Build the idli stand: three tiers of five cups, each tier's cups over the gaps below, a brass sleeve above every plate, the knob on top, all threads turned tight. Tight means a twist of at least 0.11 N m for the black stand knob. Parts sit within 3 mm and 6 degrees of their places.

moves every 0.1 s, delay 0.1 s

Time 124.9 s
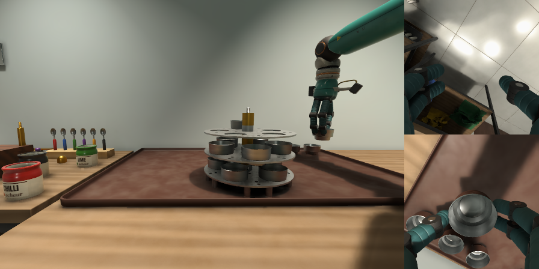C507 R595510388501600501425501434048t500467645i512532646m488532646e608448315 L378494223500600500416500446066t500542645i512459647m488460647e397441151 E454507

R461484466e510498484
R461485466e508501488
R460487466e505500491
R460489466e502498494
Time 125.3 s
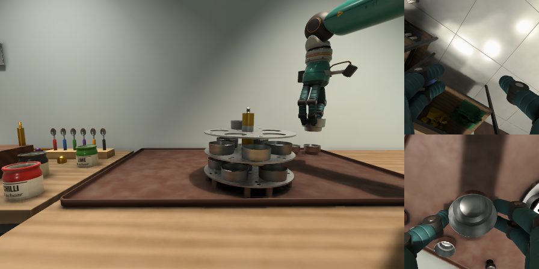C507 R579502374501600501425501434048t500467645i512532646m488532646e613446307 L378494223500600500416500446066t500542645i512459647m488460647e397441151 E454507

R460490465e501499498
R459491465e499499502
R459493466e497499505
R459495465e494500509
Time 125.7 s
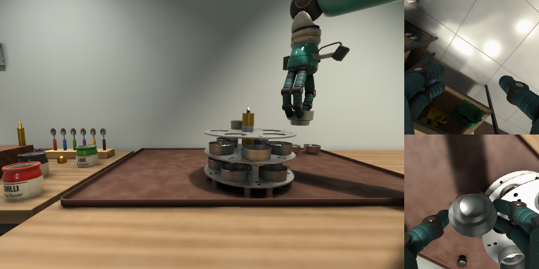C507 R559497357501600501425502434048t500467645i512532646m488532646e613446307 L378495223500600500416500446066t500542645i512459647m488460647e397441151 E454507

R460498465e493500512
R463503467e490500515
R475508478
R488510490
